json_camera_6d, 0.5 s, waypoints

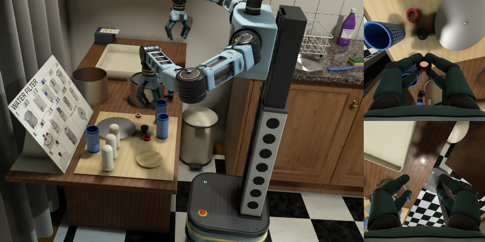R -25 -433 1846, -7 84 54, 92 -15 36, 55, tips 18 -36 131, 19 36 131, -19 36 131, -19 -36 131. L -138 -73 1502, -8 84 54, -96 -22 20, 4, tips 19 9 131, 19 -11 131, -19 -12 131, -19 11 131. Base. Camera 1681, 7 -84 -54
{"right": {"position": [-0.025, -0.433, 1.846], "rotation": [-0.380, -0.522, 0.764, 0.922, -0.148, 0.358], "gripper": 0.055, "thumb": [0.018, -0.036, 0.131], "index": [0.019, 0.036, 0.131], "middle": [-0.019, 0.036, 0.131], "ring": [-0.019, -0.036, 0.131]}, "left": {"position": [-0.138, -0.073, 1.502], "rotation": [-0.282, 0.505, -0.816, -0.956, -0.217, 0.196], "gripper": 0.004, "thumb": [0.019, 0.009, 0.131], "index": [0.019, -0.011, 0.131], "middle": [-0.019, -0.012, 0.131], "ring": [-0.019, 0.011, 0.131]}, "base": [0.000, 0.000, 0.000]}

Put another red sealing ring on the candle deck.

{"right": {"position": [-0.025, -0.433, 1.847], "rotation": [-0.380, -0.521, 0.764, 0.922, -0.147, 0.359], "gripper": 0.056, "thumb": [0.018, -0.035, 0.131], "index": [0.019, 0.036, 0.131], "middle": [-0.019, 0.036, 0.131], "ring": [-0.019, -0.036, 0.131]}, "left": {"position": [-0.127, -0.169, 1.595], "rotation": [-0.807, 0.268, -0.526, -0.585, -0.476, 0.657], "gripper": 0.000, "thumb": [0.018, 0.005, 0.129], "index": [0.019, -0.007, 0.129], "middle": [-0.019, -0.006, 0.129], "ring": [-0.019, 0.006, 0.129]}, "base": [0.000, 0.000, 0.000]}
